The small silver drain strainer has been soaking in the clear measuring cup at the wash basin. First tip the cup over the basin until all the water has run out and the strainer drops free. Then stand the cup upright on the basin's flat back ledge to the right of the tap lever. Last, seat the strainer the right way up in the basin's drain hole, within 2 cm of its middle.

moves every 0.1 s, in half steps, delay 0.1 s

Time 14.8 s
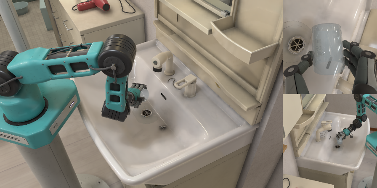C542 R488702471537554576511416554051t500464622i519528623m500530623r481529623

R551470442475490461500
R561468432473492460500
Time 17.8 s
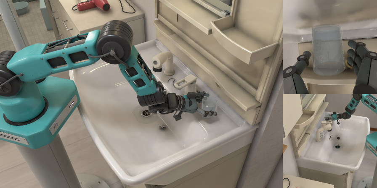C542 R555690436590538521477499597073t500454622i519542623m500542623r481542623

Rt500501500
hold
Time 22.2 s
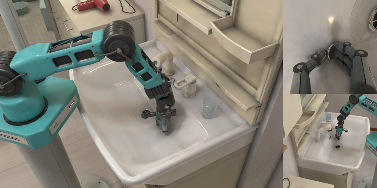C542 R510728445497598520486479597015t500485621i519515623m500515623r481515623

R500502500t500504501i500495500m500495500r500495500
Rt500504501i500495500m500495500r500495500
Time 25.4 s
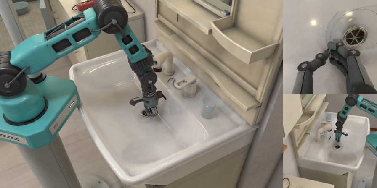C542 R499722461510599496464507593000t500493621i519503622m500508623r481505622

R475500533460468476500
R474502534460468476500
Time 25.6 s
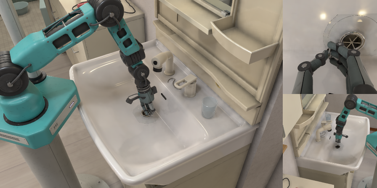C542 R497722464520597484454524586000t500493621i519503622m500508623r481505622

R473506533460468476500
R475508533460468476500
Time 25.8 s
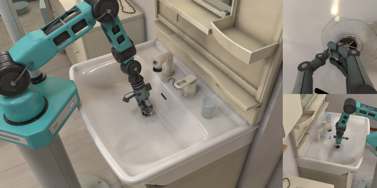C542 R494722467531591473447540575000t500493621i519503622m500508623r481505622

R474510532461466475500
R477512529465470477500
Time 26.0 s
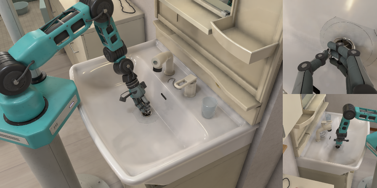C542 R492723470543583465443555562000t500493621i519503622m500508623r481505622

R481514524469474481500
R487518516480484488500
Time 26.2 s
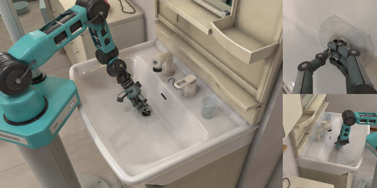C542 R490724473553575461442566548000t500493621i519503622m500508623r481505622

R494520508489492493500
R498516501
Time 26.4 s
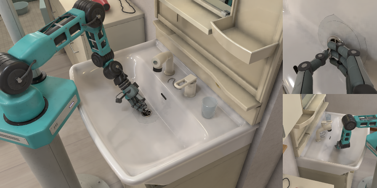C542 R489726474558571459442571541000t500493621i519503622m500508623r481505622

R500512500t500508496m500490496r500497499
Rt500503499m500497499r500499500
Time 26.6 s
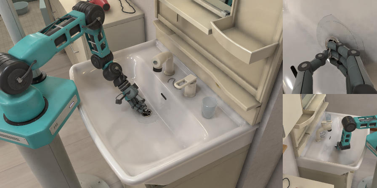C542 R489727475559570459443572540000t500493621i519503622m500508623r481505622

Rt500500499m500501500r500501500
Rt500499500i500501500
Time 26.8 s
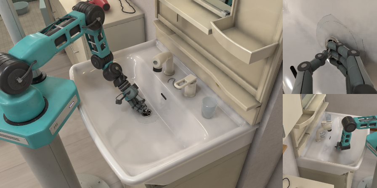C542 R489728475559569458443572540000t500492621i519503622m500508623r481504622

Ri500502500m500502500r500502500
Rt500499500i500503500m500502500r500502500
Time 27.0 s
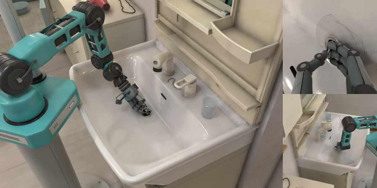C542 R489728475559569458443572540003t500491621i519503622m500508623r481505622

Rt500498500i500505500m500504500r500504500
Rt500495500i500510501m500504500r500506500
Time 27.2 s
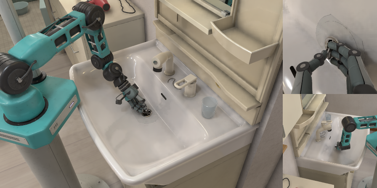C542 R489728475559569458443572540005t500490621i519504622m500510623r481506622

Rt500494500i500511501r500506501
Rt500493500i500507501m500502500r500505501
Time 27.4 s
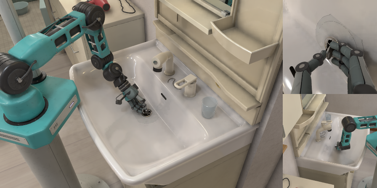C542 R489728475559570459443572540009t500488621i519509622m500512623r481509622

Ri500502501
Rt500499500
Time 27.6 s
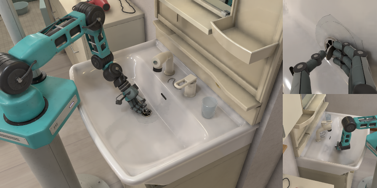C542 R489728475559570459443572540014t500484621i519514623m500513623r481512623

hold
Rt500502501
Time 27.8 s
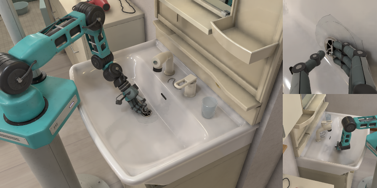C542 R489728475558570459443572540015t500483621i519514623m500513623r481513623

hold
hold
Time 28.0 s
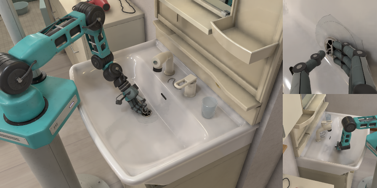C542 R489728475558570459443572540015t500484622i519513623m500513623r481513623

hold
R497500503t500499500i500501500m500501500r500501500
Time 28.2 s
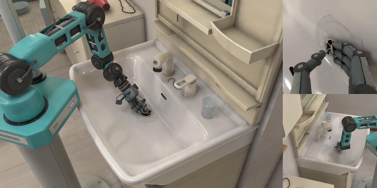C542 R489728475558570459443572540014t500485622i519513623m500513623r481513623

R494500505i500502500m500502500r500502500
R489500509t500498500i500503500m500503500r500503500
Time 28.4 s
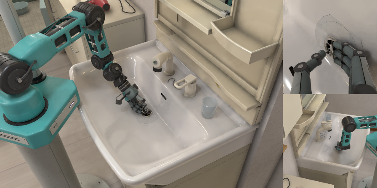C542 R488728475558570459443572540015t500484622i519514623m500514623r481513623

R486498511t500499500i500501500m500501500r500502500
R483496514t500497500i500503500m500503500r500504500
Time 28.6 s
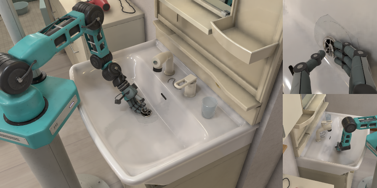C542 R487728476558570459443572540017t500484622i519515623m500515623r481515623

R481492515t500499500i500501500m500501500r500501500
R477476516t500496500i500504500m500504500r500504500
